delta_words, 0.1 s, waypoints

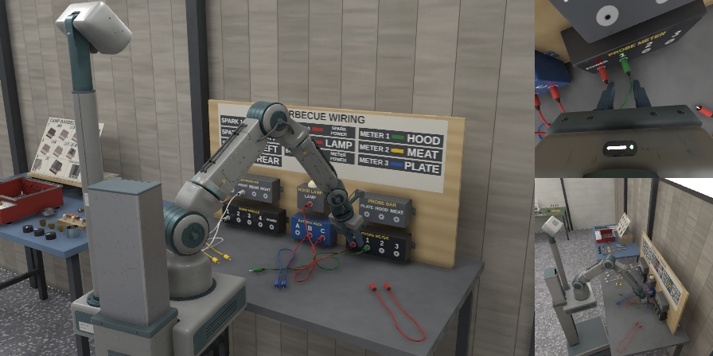R 284 691 1691, 36 87 33, 66 1 -75, 32. Camera 773, 0 27 96, 100 2 0

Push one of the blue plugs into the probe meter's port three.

R left 46 near 21 tipnear 1 cw 24
